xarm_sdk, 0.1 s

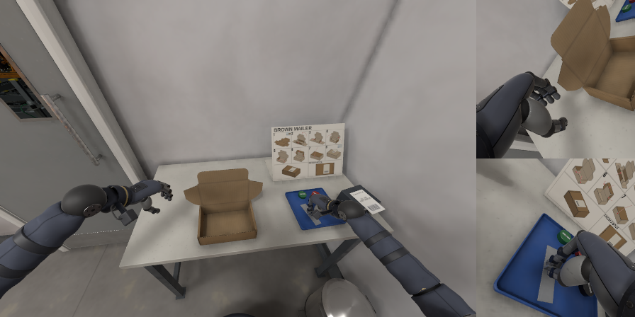R 491 -399 805, 9 0 -100, 100 3 9, 0, tips 14 38 125, 23 50 126, 6 54 125, -10 40 62, -21 39 56. L 492 202 985, 14 -10 -99, -80 57 -17, 36, tips 15 -21 124, 21 -72 125, 4 -72 125, -12 -73 121, -27 -75 109. Base. Camera 135 -12 1456, 76 -11 -64, -14 -99 0
right.set_servo_cartesian([491.2, -398.8, 805.4, 175.0, 0.0, 91.5])
right.set_gripper_position(0)
right.move_thumb(14.2, 38.1, 124.7)
right.move_index(23.5, 50.5, 125.8)
right.move_middle(5.8, 54.3, 125.3)
right.move_ring(-9.7, 40.1, 62.3)
right.move_little(-20.7, 39.3, 56.2)
left.set_servo_cartesian([491.9, 202.4, 985.1, -170.3, 0.0, -125.6])
left.set_gripper_position(317)
left.move_thumb(14.7, -21.4, 124.4)
left.move_index(20.7, -72.1, 125.1)
left.move_middle(4.2, -72.3, 125.4)
left.move_ring(-12.1, -72.5, 121.2)
left.move_little(-27.3, -75.1, 109.2)
base.move(0.0, 0.0, 0.0)

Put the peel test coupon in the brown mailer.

right.set_servo_cartesian([491.4, -398.8, 807.3, 174.9, -0.1, 91.6])
right.move_thumb(17.0, 54.3, 119.3)
right.move_index(21.8, 44.2, 123.9)
right.move_middle(5.5, 48.2, 122.3)
right.move_ring(-9.7, 40.1, 60.1)
right.move_little(-20.5, 39.7, 54.6)
left.set_servo_cartesian([492.0, 202.4, 985.1, -170.3, 0.0, -125.6])
left.set_gripper_position(320)
left.move_thumb(14.7, -21.2, 124.4)
left.move_index(20.7, -71.9, 125.1)
left.move_middle(4.2, -72.2, 124.9)
left.move_little(-27.3, -75.0, 109.2)
